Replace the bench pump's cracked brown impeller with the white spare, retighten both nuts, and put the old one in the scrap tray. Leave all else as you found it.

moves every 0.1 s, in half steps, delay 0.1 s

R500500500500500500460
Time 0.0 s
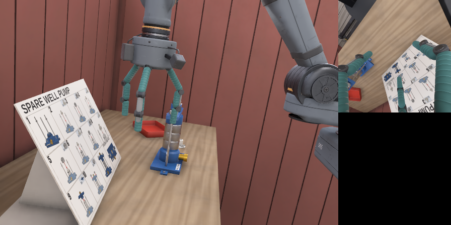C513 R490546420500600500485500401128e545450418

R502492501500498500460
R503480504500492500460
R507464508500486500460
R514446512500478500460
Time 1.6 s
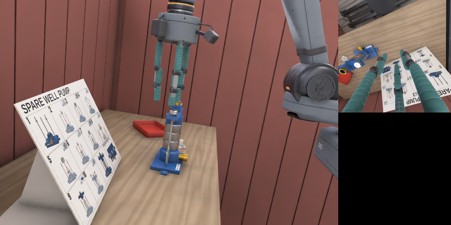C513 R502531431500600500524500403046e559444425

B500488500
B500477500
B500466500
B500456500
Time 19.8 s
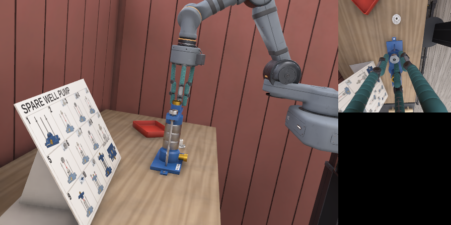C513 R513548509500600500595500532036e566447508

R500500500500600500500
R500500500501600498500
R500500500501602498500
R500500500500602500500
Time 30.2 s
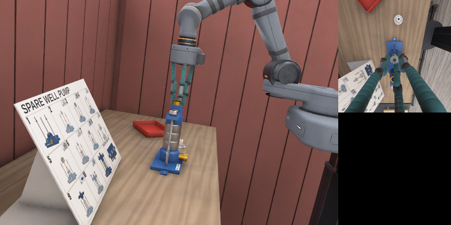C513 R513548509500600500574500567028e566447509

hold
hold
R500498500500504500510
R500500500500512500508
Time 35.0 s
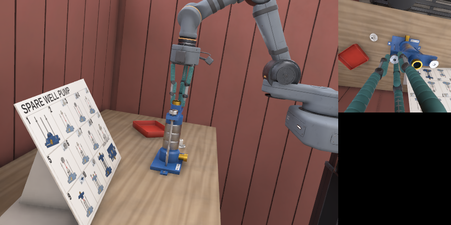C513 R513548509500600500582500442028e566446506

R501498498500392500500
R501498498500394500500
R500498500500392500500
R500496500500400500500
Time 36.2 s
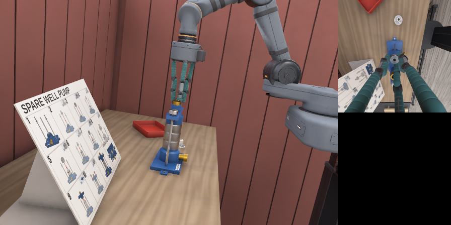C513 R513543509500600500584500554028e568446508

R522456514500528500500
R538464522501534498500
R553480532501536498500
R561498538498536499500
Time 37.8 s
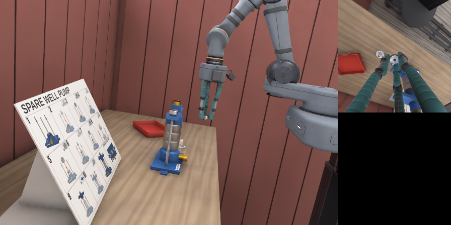C513 R543565527500600499588500453028e575444518

R504582502502534501500
R500582500500534500500
R499576502500532500500
R499566502502528501500
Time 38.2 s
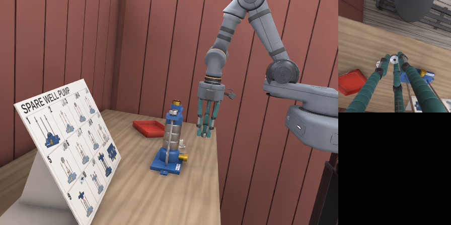C513 R544583527500600499572499431028e558454522

R500546500502520501500
R501530498500514500500e479526510
Re495510504
R500502500
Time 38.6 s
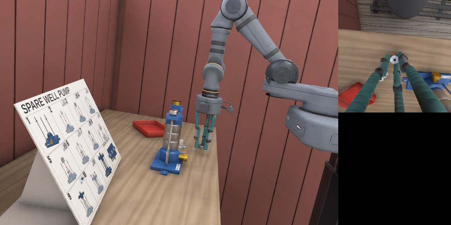C513 R544593527501600500562500421028e552461524

hold
hold
R500512500
R499522502
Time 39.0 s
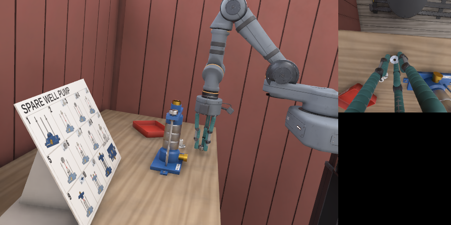C513 R544594527500600500562500422028e551461524

R499520502
R500510500
R500502500501500503500
hold
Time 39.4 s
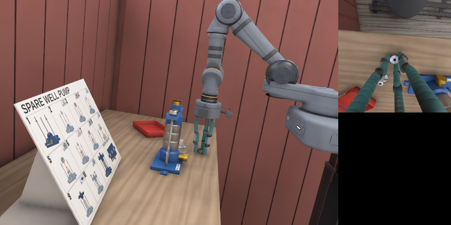C513 R544597527500600500562500422028e549464525

R500500500
hold
hold
R500502500
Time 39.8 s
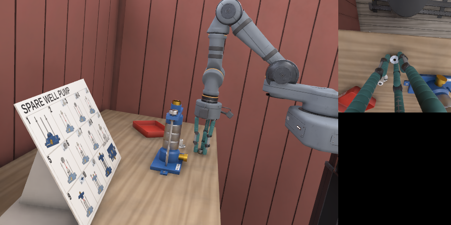C513 R544597527499600500562500422028e549464525

hold
hold
R500502500501500498514
hold
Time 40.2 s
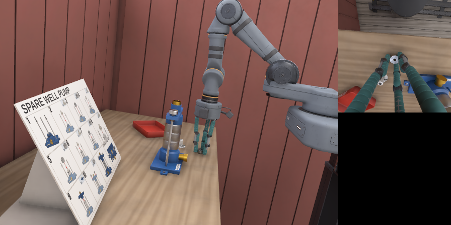C513 R544597527500600500562500422029e548464525

hold
hold
hold
hold
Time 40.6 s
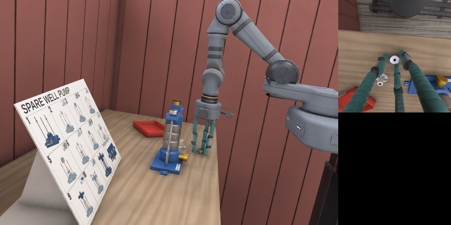C513 R544597527500600500562500422042e548464525

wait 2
R500488500500506500500
R500472500500512500500
R501452498500520500500
R501434498500528500500
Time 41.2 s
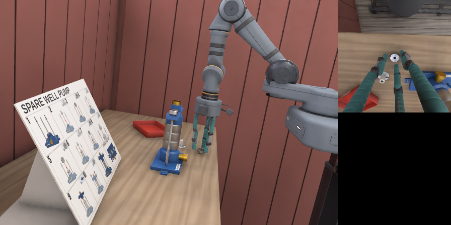C513 R544591527500600500555500416042e553459524

R500422500500532500500
R500414500500536500500
R499414497498536499500
R497416496499536497500
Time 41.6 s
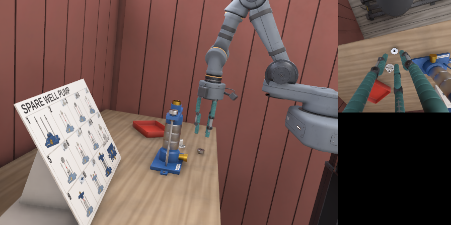C513 R544573527499600500531500405042e570446517

R495420493501536498500
R492424489501538498500
R489428486500538500500
R487432482500536500500
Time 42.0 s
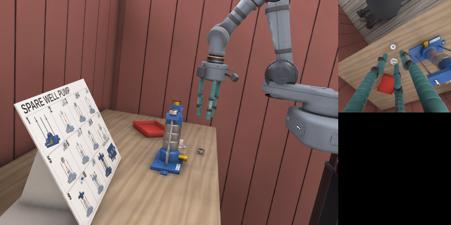C513 R542556524499600500504500400042e583441510

R482438478499536497500
R480444474499536497504
R478450469500538500500
R474454462500538500500
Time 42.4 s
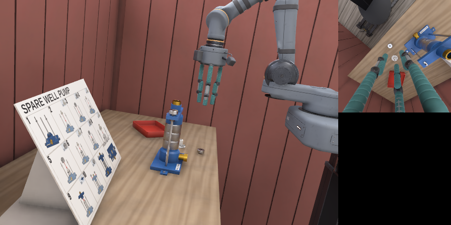C513 R538543519500600500476500403046e588440504

R470462458500536500500
R464470452500536500500
R458478445500538500500
R457484440501536498500
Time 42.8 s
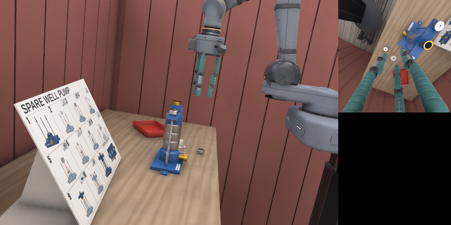C513 R530535508500600500449500414046e585440498

R454492432500536500500
R450498427499536502500
R450500427500536500500
R450502427500536500500
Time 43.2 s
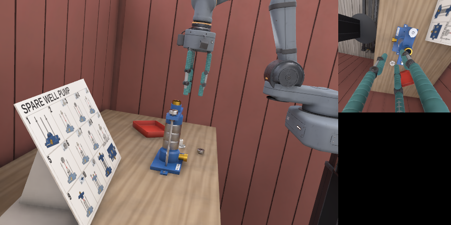C513 R520534493501600501427501431046e575442490

R449506429499536502500
R451512433499534502500
R465528451499524502500
R479542471499514502500
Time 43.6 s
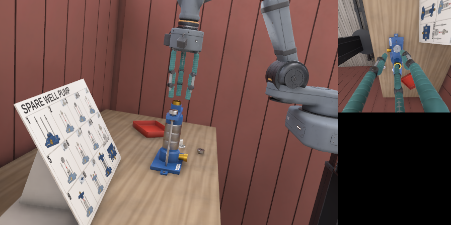C513 R510538479501600501413501450046e565446482

R492542489
R498534499
R502528501499500502500
R502524501
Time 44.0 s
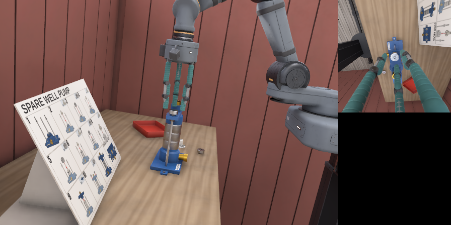C513 R509546477500600500412500453046e562448481

R500518500
R500512500
hold
hold
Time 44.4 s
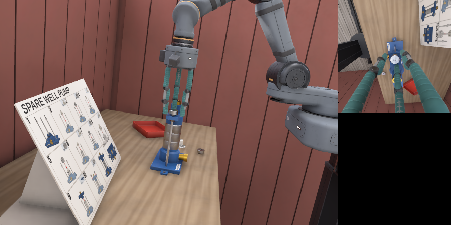C513 R509549477500600500412500453046e561448480

R499500502500500500472
hold
hold
hold
hold
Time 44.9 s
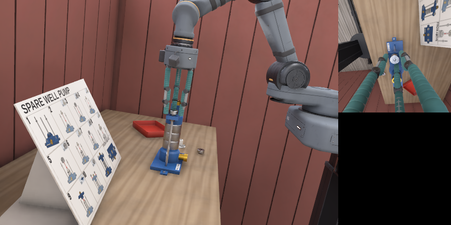C513 R508549477500600500412500453029e561448481

hold
hold
hold
hold
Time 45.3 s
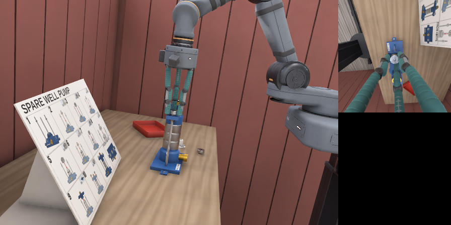C513 R508549477500600500412500453028e561448481

hold
R500500500500484500500
R500500500500464500500
R500500500500438500500
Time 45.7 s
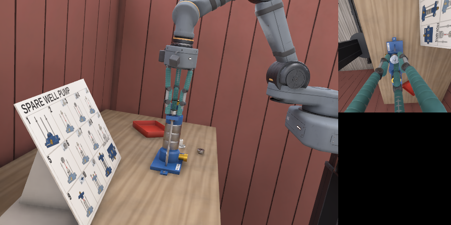C513 R508549477500600500416500445028e561448481

R500500500500414500500
R500500500500402500500
R500500500500398500500
R500500500500400500500
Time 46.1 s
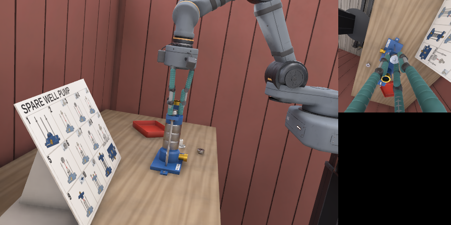C513 R508549477500600500467500405028e561448483

R500500500500402500500
R500500500498400499500
R500500500498400499500
R500500500498400499500
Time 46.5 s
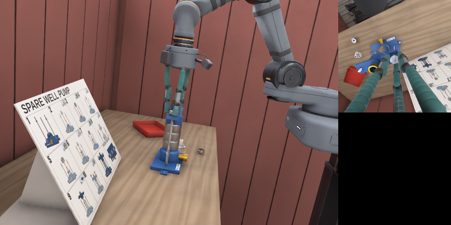C513 R508549477500600500541500409028e560448485

R500500500498400499500
R500500500500400500500
R500500500500400500500
R500500500500398500500
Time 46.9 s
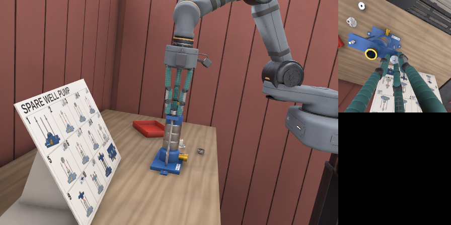C513 R508549477500600500596500472028e560449488

R500500500500400500500
R500500500498400499500
R500500500498400499500
R500500500500400500500
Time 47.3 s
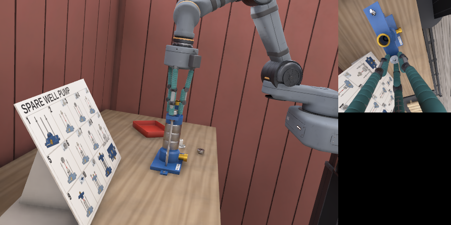C513 R508549477500600500593500538028e560449490

R500500500500408500500
R500500500500444500500
R500500500500480500500
hold
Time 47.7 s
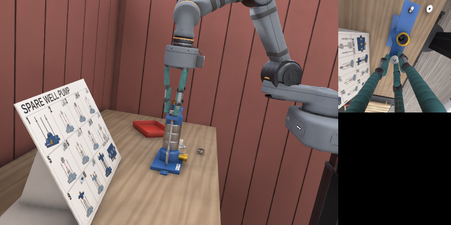C513 R508549477500600500560500580028e560450490

hold
R500500500500502500510
R500500500500512500508
R500500500500548500500
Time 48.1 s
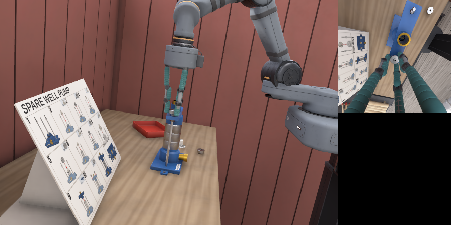C513 R508549477500600500567500575036e560450490

R500500500500584500500
R500500500500598500500
R500500500500600500500
R500500500500602500500
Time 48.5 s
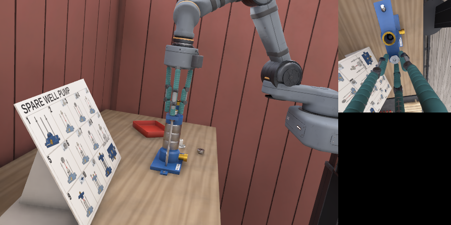C513 R508549477500600500598500519036e560449489

R500500500500602500500
R500500500500602500500
R500498500500600500500
R500498500500600500500
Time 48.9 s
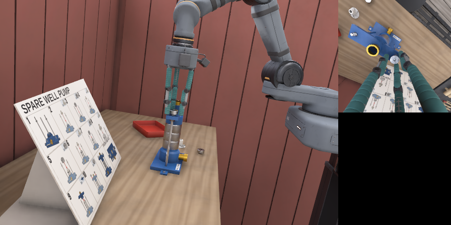C513 R508549478500600499584500445036e561448487

R500500500501602498500
R500502500501602498500
R500502500502600501500
R500500500502600501500
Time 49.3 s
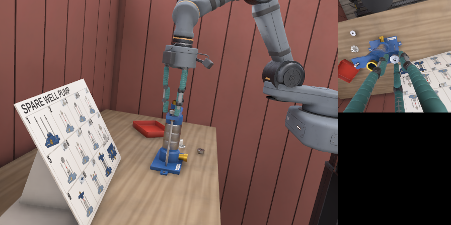C513 R508549478500600500521500402036e561448485

R500498500500600500500
R500500500500602500500
R500500500500602500500
R500500500502602501500
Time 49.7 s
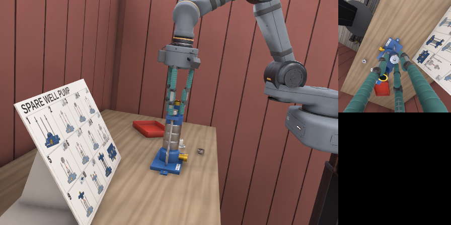C513 R508549478500600500438500421036e561448483

R500500500502602501500
R501500498500600500500
R500500500500600500500
R500500500500600500500
